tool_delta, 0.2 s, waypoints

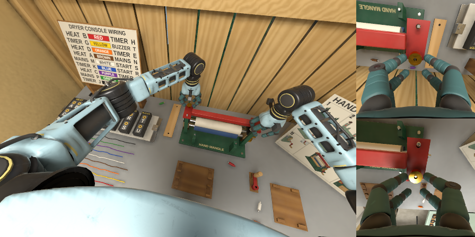R 361 531 279, 0 100 0, 99 0 -15, 29, tips 18 -22 131, 19 23 131, -19 17 130, -19 -17 130. L 59 531 448, 0 100 0, -99 0 15, 32, tips 18 24 131, 19 -25 131, -19 -22 131, -19 22 131. Base. Camera 1550, 0 84 55, 100 0 0

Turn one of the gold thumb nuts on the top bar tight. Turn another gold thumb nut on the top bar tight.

R504511500500500430499i500499500m500504501r500496501 L503510500500500430497t500499500i500502500m500499500r500501500 B500500500
